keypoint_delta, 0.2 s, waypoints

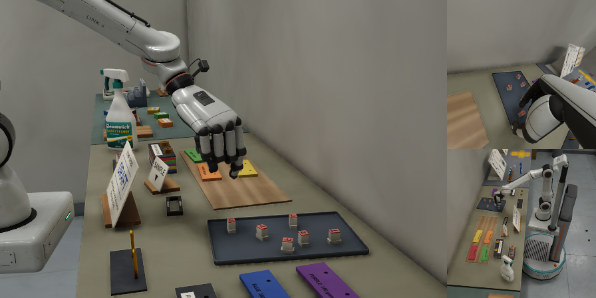R -11 334 1120, 8 99 11, 72 2 -69, 22, tips 21 36 176, 22 97 178, 9 62 105, -14 57 94, -30 55 84. Base. Camera 464, -1 25 97, 100 3 0

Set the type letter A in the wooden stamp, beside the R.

R527522463513501495500499495t500501500i500499500m500500500r500500500l500500500 B500500500
